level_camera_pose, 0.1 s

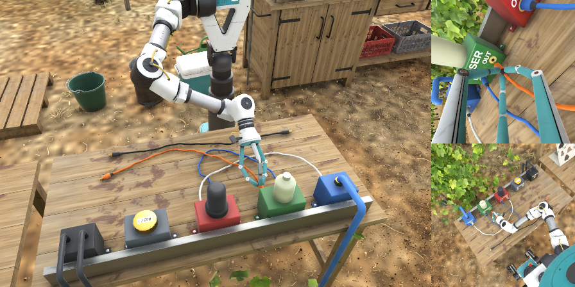R 146 896 722, 20 60 -77, -15 80 58, 10, tips 0 -14 198, 10 4 199, -9 4 199. Base. Camera 1705, -1 69 72, 100 1 0
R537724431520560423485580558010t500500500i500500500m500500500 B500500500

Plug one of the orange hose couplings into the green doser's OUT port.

R537724428517560422487580559000t500504499i489496496m510496497
